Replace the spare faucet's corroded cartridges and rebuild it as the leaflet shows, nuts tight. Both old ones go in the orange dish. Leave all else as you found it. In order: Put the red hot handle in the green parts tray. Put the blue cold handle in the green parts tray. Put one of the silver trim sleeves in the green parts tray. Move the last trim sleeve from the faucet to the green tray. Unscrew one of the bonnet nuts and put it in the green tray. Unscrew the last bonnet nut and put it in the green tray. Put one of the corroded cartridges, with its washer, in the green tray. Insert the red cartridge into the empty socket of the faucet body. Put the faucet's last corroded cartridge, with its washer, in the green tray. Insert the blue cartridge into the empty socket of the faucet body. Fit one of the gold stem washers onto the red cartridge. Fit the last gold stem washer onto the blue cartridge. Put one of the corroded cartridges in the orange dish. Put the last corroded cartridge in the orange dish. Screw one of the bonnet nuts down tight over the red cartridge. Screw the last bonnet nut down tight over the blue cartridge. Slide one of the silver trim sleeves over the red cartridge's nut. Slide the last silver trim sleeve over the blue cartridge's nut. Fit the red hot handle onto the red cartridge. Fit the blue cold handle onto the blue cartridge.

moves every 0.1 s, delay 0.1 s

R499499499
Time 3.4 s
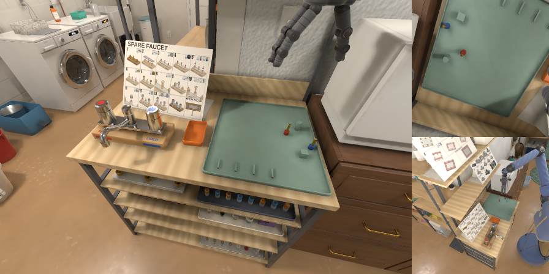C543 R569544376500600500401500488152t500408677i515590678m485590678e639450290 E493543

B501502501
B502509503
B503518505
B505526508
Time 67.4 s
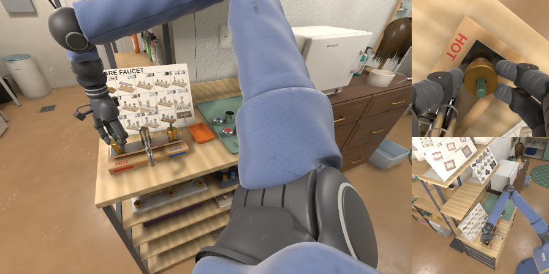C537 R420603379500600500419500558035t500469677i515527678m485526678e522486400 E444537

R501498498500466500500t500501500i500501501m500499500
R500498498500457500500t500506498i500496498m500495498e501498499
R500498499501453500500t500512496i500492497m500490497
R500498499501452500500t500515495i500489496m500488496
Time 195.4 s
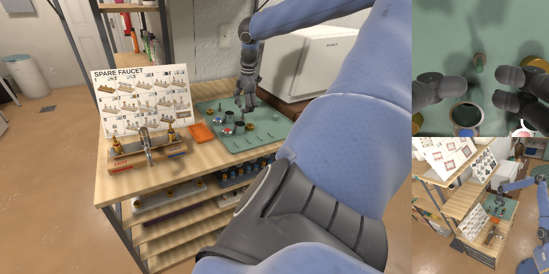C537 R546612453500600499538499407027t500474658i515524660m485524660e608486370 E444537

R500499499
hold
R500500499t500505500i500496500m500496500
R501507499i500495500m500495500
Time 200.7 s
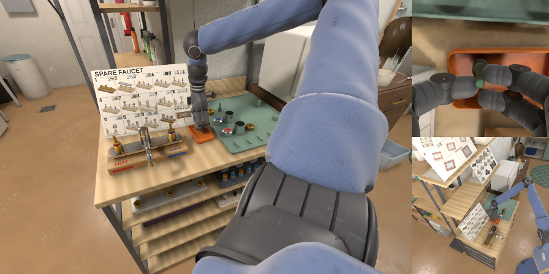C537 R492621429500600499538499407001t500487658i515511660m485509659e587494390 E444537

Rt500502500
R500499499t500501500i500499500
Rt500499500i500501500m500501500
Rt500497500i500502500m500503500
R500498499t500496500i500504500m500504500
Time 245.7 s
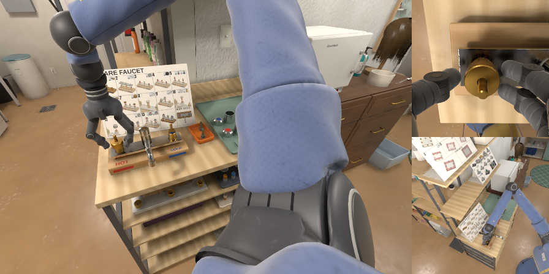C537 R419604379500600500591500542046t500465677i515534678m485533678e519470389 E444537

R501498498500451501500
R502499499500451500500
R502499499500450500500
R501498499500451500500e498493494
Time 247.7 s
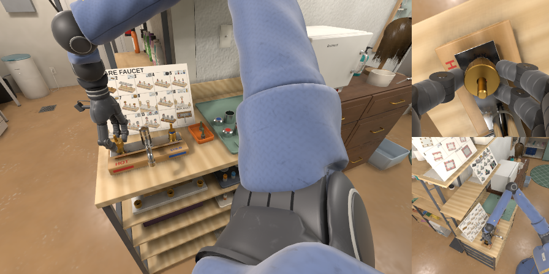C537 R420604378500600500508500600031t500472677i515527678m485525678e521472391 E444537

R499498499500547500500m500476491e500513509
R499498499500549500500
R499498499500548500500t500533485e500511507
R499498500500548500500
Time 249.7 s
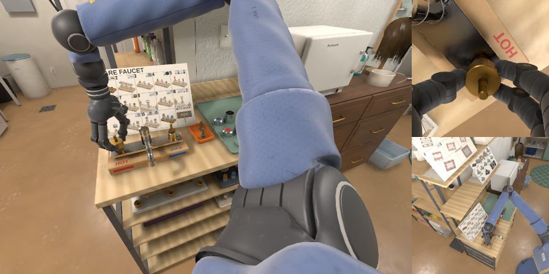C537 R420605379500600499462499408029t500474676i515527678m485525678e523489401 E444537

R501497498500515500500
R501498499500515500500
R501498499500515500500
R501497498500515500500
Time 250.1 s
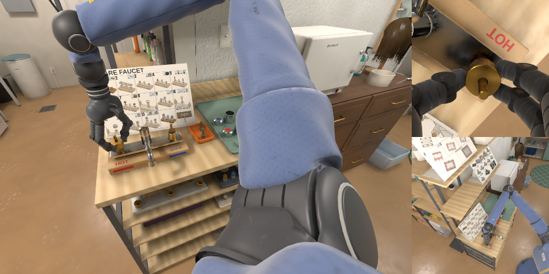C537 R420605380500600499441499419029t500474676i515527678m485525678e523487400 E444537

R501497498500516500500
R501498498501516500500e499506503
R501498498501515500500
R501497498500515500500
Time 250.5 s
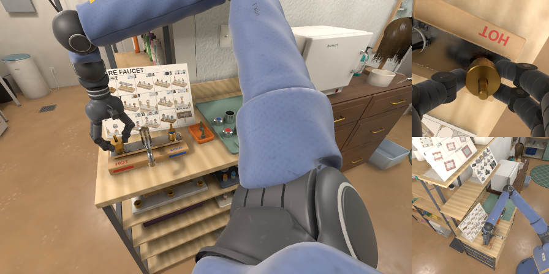C537 R420605379500600500424500435029t500474676i515526678m485525678e523488401 E444537

R501497498500516500500
R500498498500516499500e498493496
R500498498500516499500e499488494
R500497498500515500500
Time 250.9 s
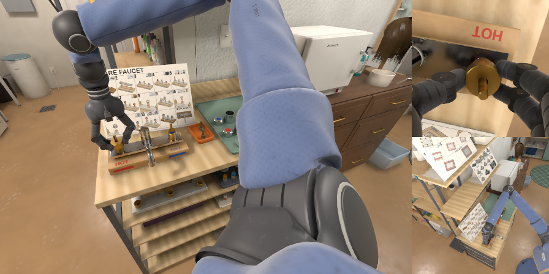C537 R420605379500600500411500454029t500474676i515526678m485525678e523487400 E444537

R501497499500514500500
R501498499500510500500
R500498498501507500500t500531486i500472490m500475490
R500498499500499500500
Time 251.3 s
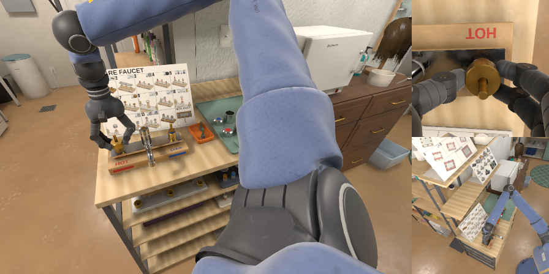C537 R420605379500600499404500471029t500474676i515526678m485525678e523485400 E444537

hold
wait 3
R500499498t500523491i500480493m500482493
Rt500507498i500494499m500495499
Rt500499500i500501500m500501500
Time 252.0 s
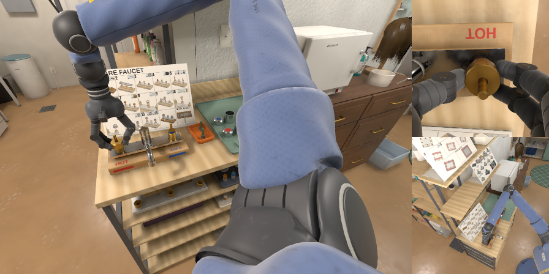C537 R420605379500600499405500470030t500473676i515527678m485525678e523485400 E444537

Rt500498500i500502500m500502500
R501498499t500497500i500503500m500503500
R501495499t500496500i500504500m500505500
R501485498500499500500t500494500i500506500m500507500
R500473498500497500500
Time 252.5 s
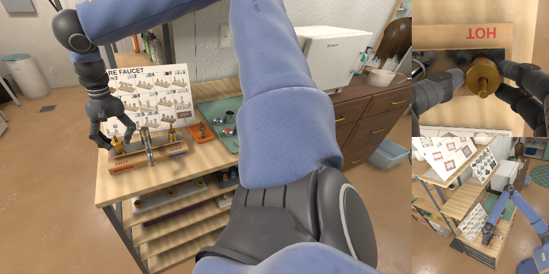C537 R421604379500600499405500470039t500469677i515531679m485529678e523485399 E444537

R500462498501494500500i500502500m500503500
R503458499501491500500
R513465504500491500500e519480487
R526477510500491499500e529486490
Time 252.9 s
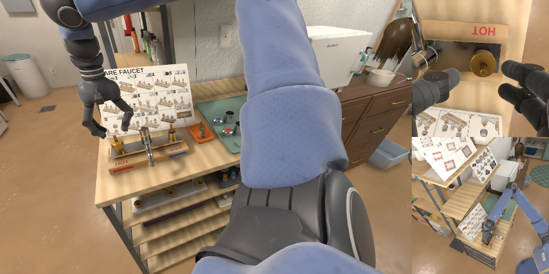C537 R422588380499600500408499461046t500465677i515534679m485534678e527478395 E444537

R539490515500489499500e540500498
R548497518500486500500
R552500520500485500500
R552501520501484499500
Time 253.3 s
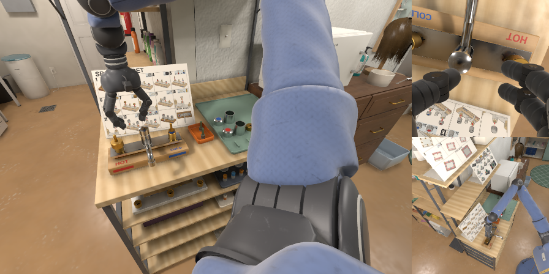C537 R439584387499600499417499445046t500465677i515534679m485534678e545476393 E444537

R551502518501483498500e548524504
R550502518501483499500
R546503517501485499500
R542503515501486498500
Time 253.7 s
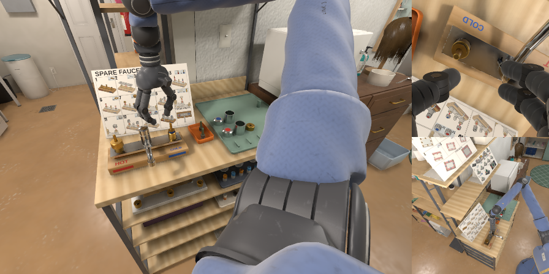C537 R458585395499600499431498428046t500465677i515534679m485534678e567487395 E444537

R538503514501486498500e532514495
R536504514501487499500e532506489
R537504514501487499500e532504487
R537505513501487499500e530505487
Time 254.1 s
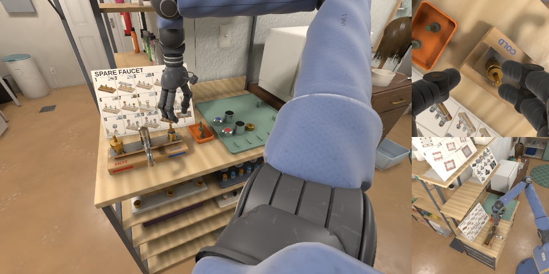C537 R476588402499600499449499414046t500465677i515534679m485534678e583494392 E444537

R536506513501487499500e529503486
R535507513501487499500e526497482
R536507513502487499500e524486476
R539508514502486499500e522476470
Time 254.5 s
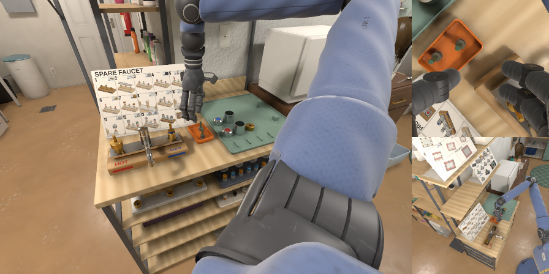C537 R491591409499600499467499405046t500465677i515534679m485534678e596495386 E444537

R541508515501486499500e518468466
R545510517501485499500e515465463
R549510519501483500500e518477467
R551510519501483500500e522493475
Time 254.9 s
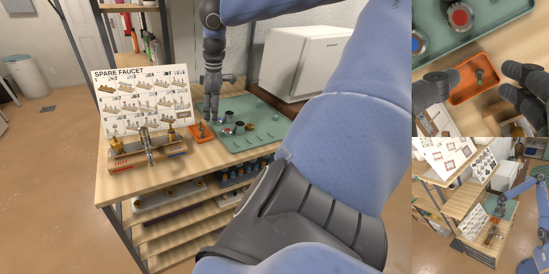C537 R510596416500600500489500401046t500465677i515534679m485534678e604482371 E444537

R551512519501484500500e522500480
R550512519501484500500e518499482
R549511519501485500500
R549511518501486499500
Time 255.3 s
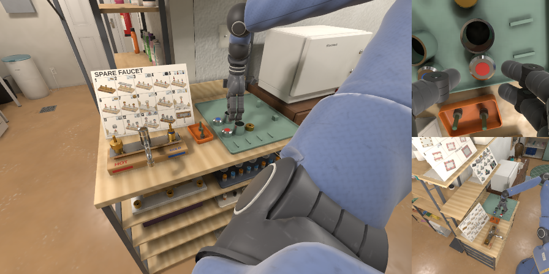C537 R532602425499600499514499401046t500465677i515534679m485534678e613480361 E444537

R548511518501487499500
R542513516501489499500
R532515512501492500500
R519519507501494500500
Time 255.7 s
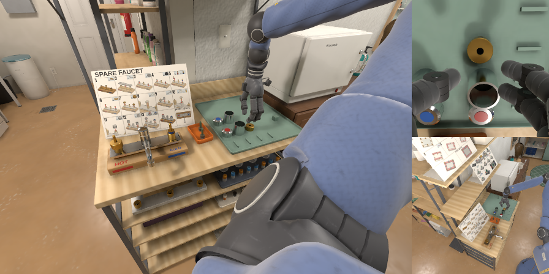C537 R551608433499600499532499405046t500465677i515534679m485534678e617479356 E444537

R507520501501496499500
R501513499501498499500
hold
hold
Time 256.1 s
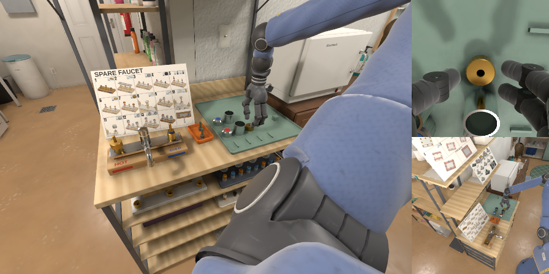C537 R554616434499600500537500407046t500465677i515534679m485534678e618482357 E444537

hold
R499506498
R498514498
R498518499
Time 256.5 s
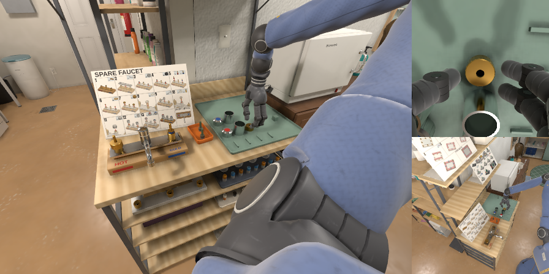C537 R554618434499600500537500407046t500465677i515534679m485534678e619482357 E444537

R499515499
R500508498
R500501498
hold
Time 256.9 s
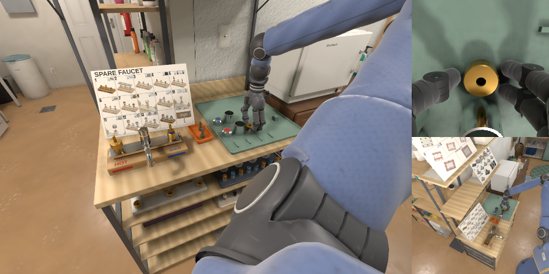C537 R554623434499600500537500407046t500465677i515534679m485534678e618485360 E444537

hold
Rt500504500i500495500m500496500
Rt500505500i500494500m500495500
Rt500505500i500494500m500495500
Rt500505500i500494500m500495500
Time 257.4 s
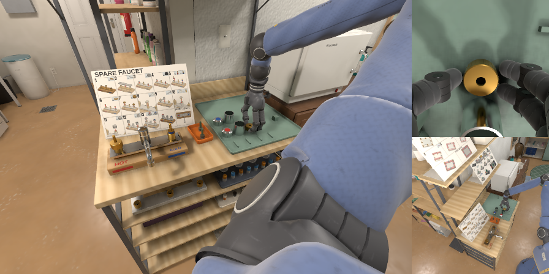C537 R554623434499600500537500407040t500468677i515530679m485531678e619485360 E444537

Rt500505500i500494500m500495500
Rt500500499i500499499m500495500
Rt500499500m500499500
Rt500507498i500494498m500497499
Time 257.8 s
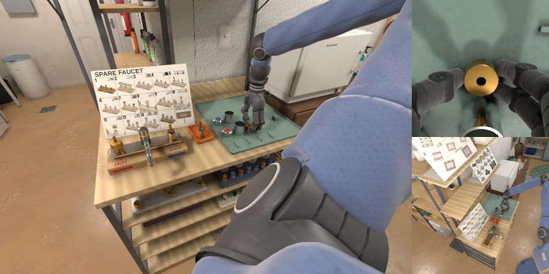C537 R554623434499600500537500407034t500470677i515527679m485526678e619485360 E444537

Rt500513497i500490498m500494498
Rm500493498
R501496499500499500500
R501486499500497500500
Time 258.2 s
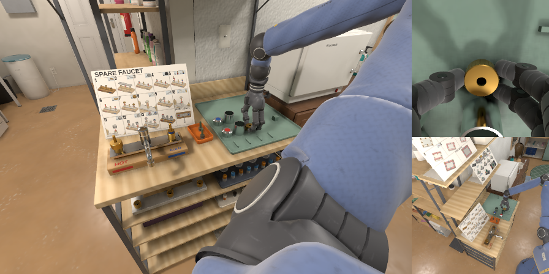C537 R554623434499600500537500407031t500472677i515526678m485526678e619485360 E444537

R500474499500495500500i500490497
R497464497501492500500
R493461496501489500500t500511497m500492498
R482468491500486500500t500513496i500489497m500491497
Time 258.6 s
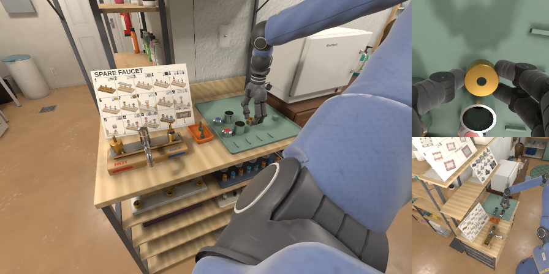C537 R553612434500600501546501411031t500472677i515526678m485526678e618480356 E444537

R471477487499485500500t500514495i500488496m500490497
R464484485499484500500t500515495i500487496
R462487485500483500500
R463489484500482500500
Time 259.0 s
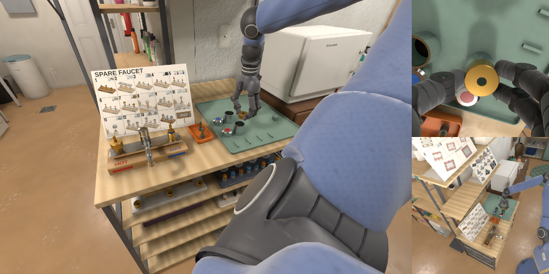C537 R540603429500600500565500424031t500472676i515526678m485525678e613474355 E444537

R464489484500482500500
R466489484500482501500
R466489484500482501500
R467489485500482501500
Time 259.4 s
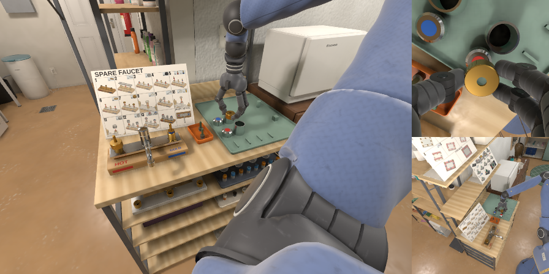C537 R525599422500600500583500444031t500472676i515526678m485525678e607471359 E444537

R467490486499482500500
R467490485499482500500
R467490485500483501500
R468489485500483501500
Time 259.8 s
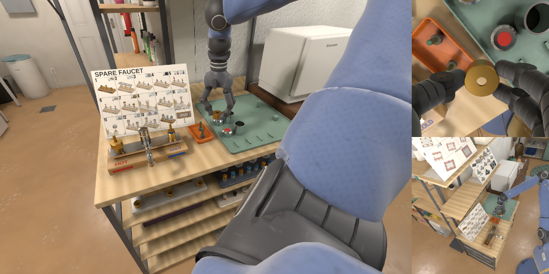C537 R511595416501600500595499469031t500472676i515526678m485525678e599468362 E444537

R468489485500482501500
R466490485500482501500
R464490485500482501500
R463489484500482501500
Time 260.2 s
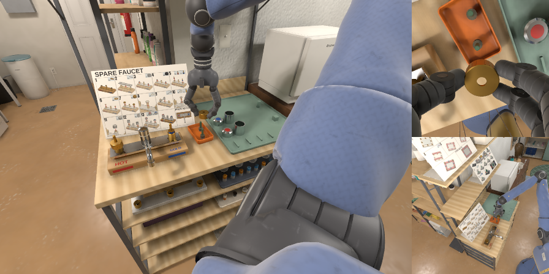C537 R496591411500600500600500495031t500472676i515526678m485525678e591464365 E444537

R463488483499482500500
R461488482499482500500
R458488482500482501500e477504516
R460491482500484501500e480508518
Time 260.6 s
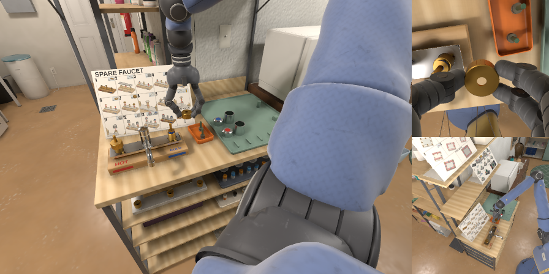C537 R479587404501600500597499522031t500472676i515526678m485525678e577458368 E444537

R465497485499487501500
R477506489500491501500
R488512493500494501500
R497510497
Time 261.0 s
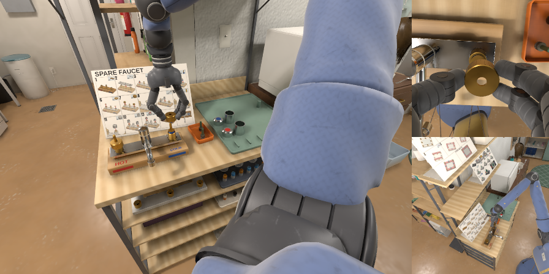C537 R467588398501600500592499539031t500472676i515526678m485525678e567458372 E444537

Rm500489496
hold
hold
R500498498
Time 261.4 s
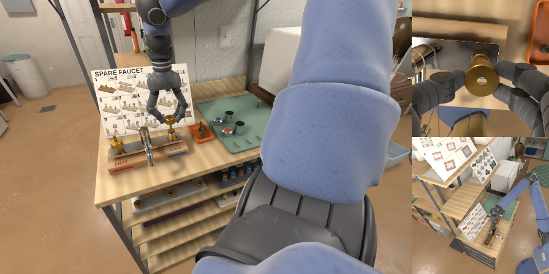C537 R466590398500600500592500540031t500472676i515526678m485525678e566460374 E444537

R500499498
R500500498
R500502498
R500503498
R500504498
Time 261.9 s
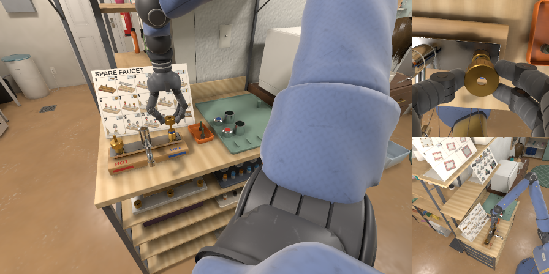C537 R466591398500600500592500540031t500472676i515526678m485525678e566460374 E444537

R500504498
R500504498
R500503498
R501503499
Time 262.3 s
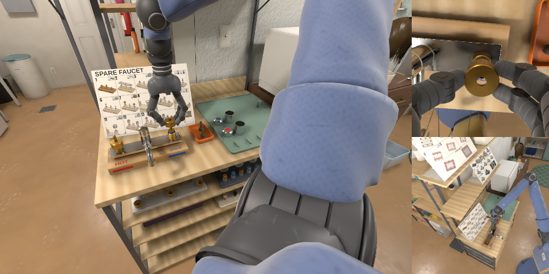C537 R466593398500600500592500540031t500472676i515526678m485525678e565461376 E444537

R501504499
R500504498
R500504498
R500504499
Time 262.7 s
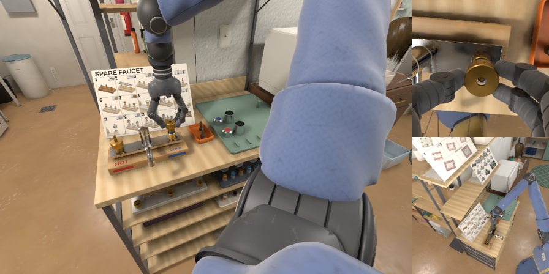C537 R466595398500600500592500540031t500472676i515526678m485525678e565462377 E444537

R501503499
R501503498
R500503498
R500504499
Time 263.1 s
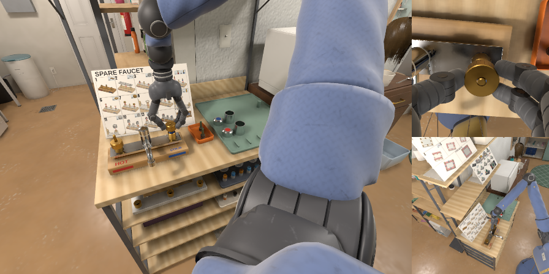C537 R466598398500600500592500540031t500472676i515526678m485525678e564463378 E444537

R500504499
R500504498
R500503498
R501503499
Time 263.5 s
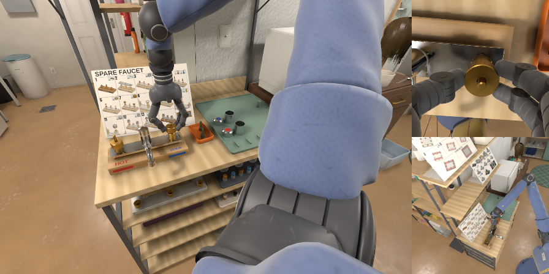C537 R466600398500600500592500540031t500472676i515526678m485525678e564464379 E444537

R501504499
R500504498
R500503498
R500501498
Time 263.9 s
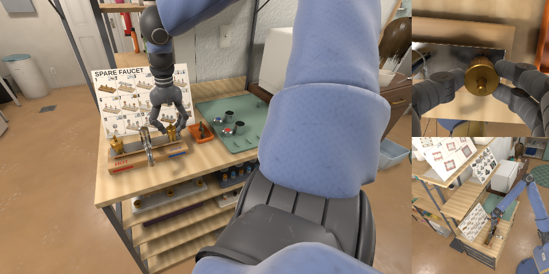C537 R466602398500600500592500540030t500472676i515526678m485525677e563465380 E444537

hold
hold
R500501498500520501500
R500501499500541501500
R500501499500550500500
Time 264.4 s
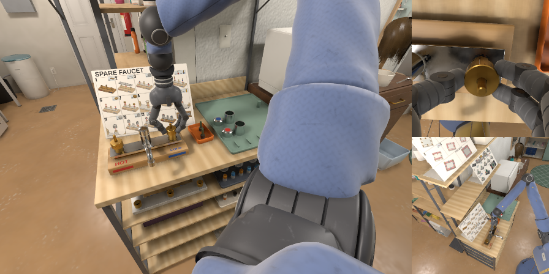C537 R466603398500600500595500530030t500472676i515526678m485525677e563465381 E444537

R499501499500550500500
R499501499500550500500
R500501499500550501500
R500501499500550501500
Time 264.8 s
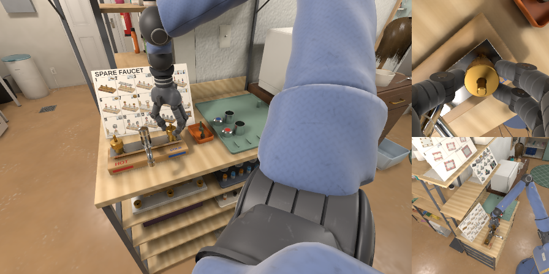C537 R466603398500600500591500458030t500472676i515526678m485525677e565469383 E444537

R500501499499550500500
R499501499499550500500
R499501499500550500500
R500501499500550500500
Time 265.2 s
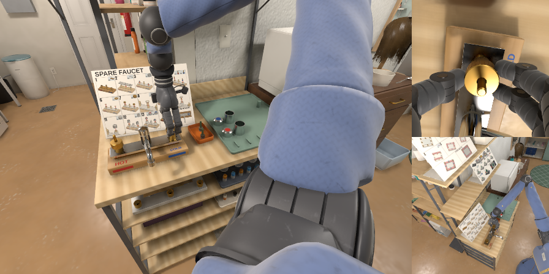C537 R466603399500600500539500408030t500472676i515526678m485525677e566473386 E444537

R500501499500550500500
R500501500500550500500
R500501499500550500500
R500501499500550500500
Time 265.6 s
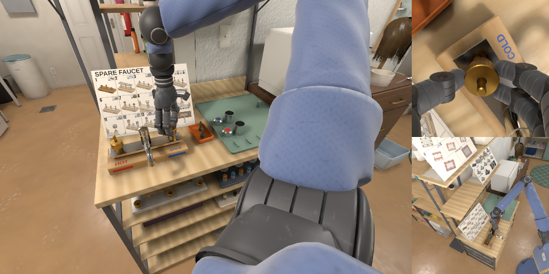C537 R466603399500600500466500406030t500472676i515526678m485525677e568477388 E444537

R500501499500549500500
R500501499500549500500
R501501499500548500500
R501501499500547500500
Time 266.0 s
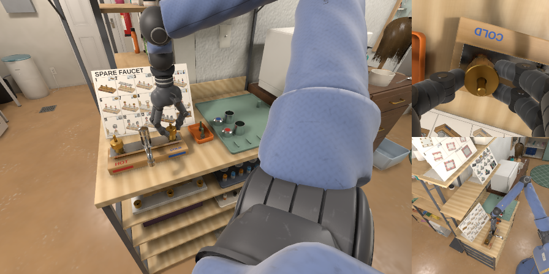C537 R466603399500600500417500445030t500472676i515526678m485525677e569480390 E444537

R501501499500548500500
R500501499500548500500
R500501499500548500500
R501501499500548500500
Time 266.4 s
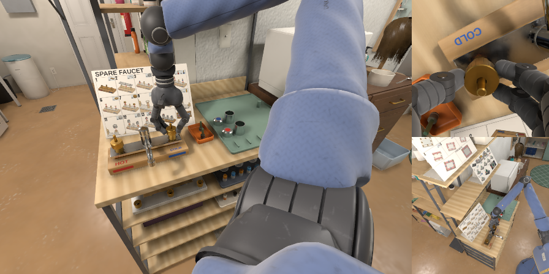C537 R467603399500600499402500521030t500472676i515526678m485525677e571483392 E444537

R501501499500548500500
R500501499500539500500
R500501499500520500500
R501501499500506500500
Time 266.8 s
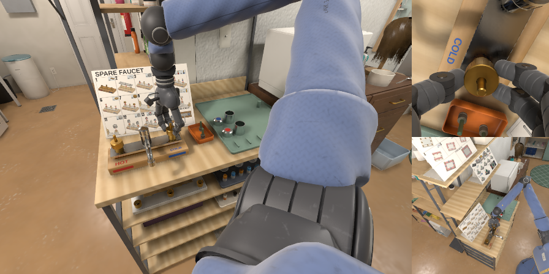C537 R467603398500600499435500576030t500472676i515525678m485525677e572486393 E444537

hold
hold
R500498499
hold
Ri500488497m500491498
